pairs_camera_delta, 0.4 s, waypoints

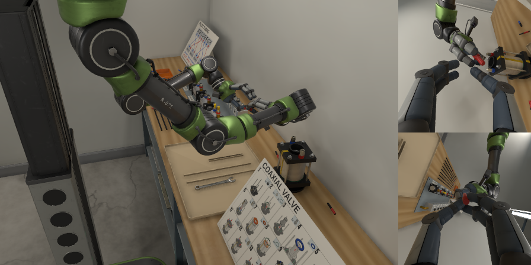R 200 -89 1263, -67 -20 71, -41 -69 -59, 0, tips 0 -8 145, 12 13 147, -12 2 144. L 195 -121 1282, 72 38 -57, -7 87 49, 20, tips 0 19 145, 12 -18 147, -12 -18 146. Base. Camera 1780, 1 -83 -55

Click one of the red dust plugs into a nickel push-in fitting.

R: position x=+38 y=+44 z=+6 rotation rx=-8.8 ry=+7.5 rz=-20.8 thumb thumb_x=+0 thumb_y=+8 thumb_z=-3 index index_x=+0 index_y=-11 index_z=-4 middle middle_x=+0 middle_y=-1 middle_z=-1 | L: position x=+47 y=+65 z=-12 rotation rx=-12.9 ry=-22.4 rz=+14.8 grip=+1 thumb thumb_x=+0 thumb_y=+0 thumb_z=+0 index index_x=+0 index_y=+0 index_z=+0 middle middle_x=+0 middle_y=+0 middle_z=+0 | base forward=+0 left=+0 turn_left=+0.0
